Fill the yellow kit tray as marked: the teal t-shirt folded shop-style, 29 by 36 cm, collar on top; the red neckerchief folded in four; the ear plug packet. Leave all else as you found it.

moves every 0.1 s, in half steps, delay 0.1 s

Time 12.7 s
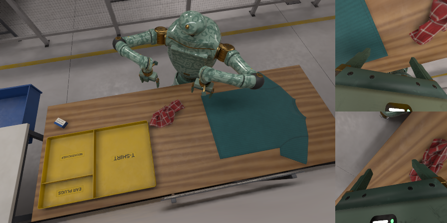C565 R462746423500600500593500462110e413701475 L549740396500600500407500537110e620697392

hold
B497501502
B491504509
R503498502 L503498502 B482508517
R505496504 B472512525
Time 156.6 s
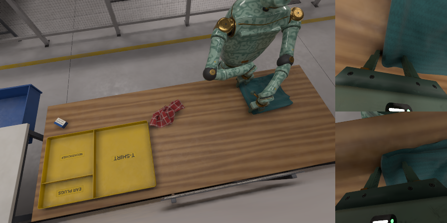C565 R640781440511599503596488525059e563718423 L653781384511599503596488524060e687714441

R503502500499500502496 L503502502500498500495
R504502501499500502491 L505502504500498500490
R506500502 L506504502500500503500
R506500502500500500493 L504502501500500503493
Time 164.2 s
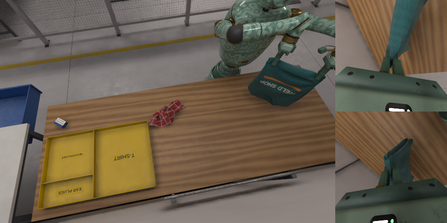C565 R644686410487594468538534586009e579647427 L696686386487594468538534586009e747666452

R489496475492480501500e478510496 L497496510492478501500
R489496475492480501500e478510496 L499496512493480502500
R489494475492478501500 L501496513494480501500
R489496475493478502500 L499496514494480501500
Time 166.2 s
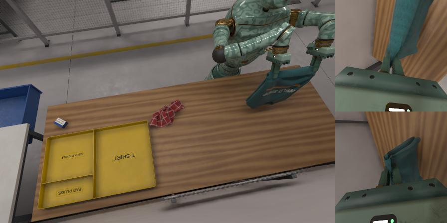C565 R637684387509585448485553583009e567670418 L693684397509585448485552584008e750655460

hold
hold
hold
hold
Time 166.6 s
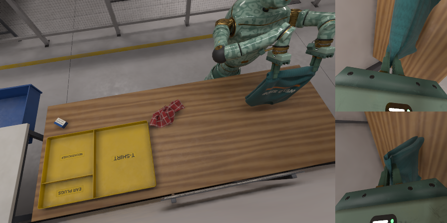C565 R637684387509585448485553583009e568670418 L693684397509585447485553583008e750655460

hold
hold
hold
hold
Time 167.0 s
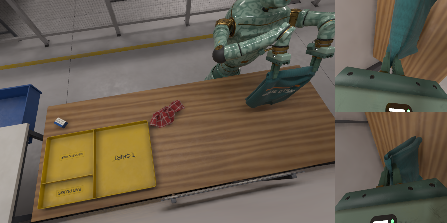C565 R637684387509585448485553583009e568670418 L693684397509585448485553583008e750655460

hold
hold
hold
hold
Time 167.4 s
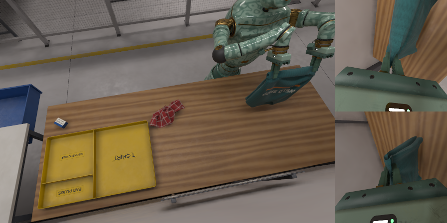C565 R637684387509585448485553583009e568670418 L693684397509585448485553583008e750655460

hold
hold
hold
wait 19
B500497500
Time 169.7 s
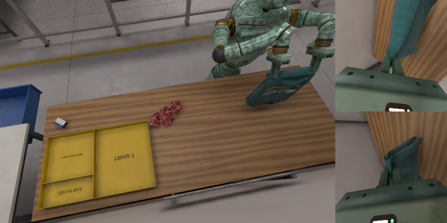C565 R637684387509585448485553583009e567670418 L693684397509585448485553583008e750655460

B501493500
B501488500
L497498500 B501484499
B502481499
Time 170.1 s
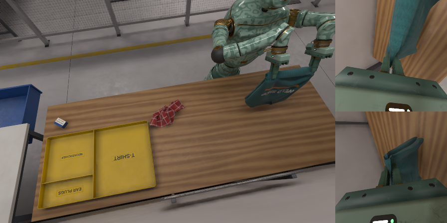C565 R633684386509585448485553583009e563670417 L690684396509585448485553583008e745655458

B502477500
B502473500
B503470499
B503467499
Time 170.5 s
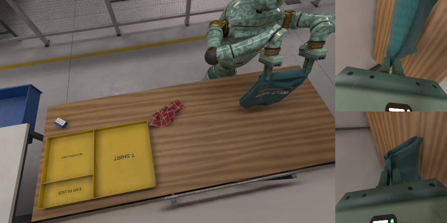C565 R622684383509585448485553583009e551670414 L679684393509585447485553583008e734655455

B503463499
B504459500
B504456500
B504453499
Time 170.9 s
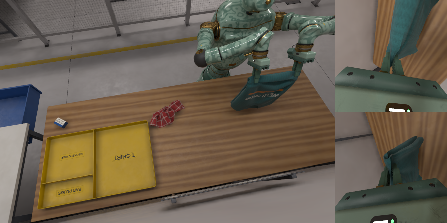C565 R606684379509585448485553583009e534670410 L663684389509585447485553583008e717655450

B504451498
B505448499
B505445499
B505443499
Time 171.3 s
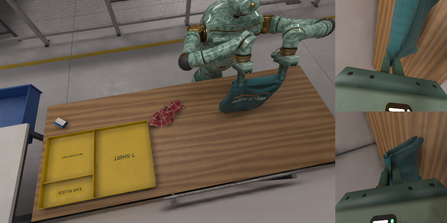C565 R583684373509585448486553583009e511670404 L640684383509585447486553583008e694655444

B505441499
R499498502 B506439499
B506437499
B506435499
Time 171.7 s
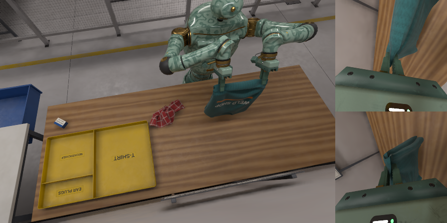C565 R557684366509585448486553583009e485670398 L614684376509585447486553583008e668655437

B506434499
B506433498
B506432498
B506432499
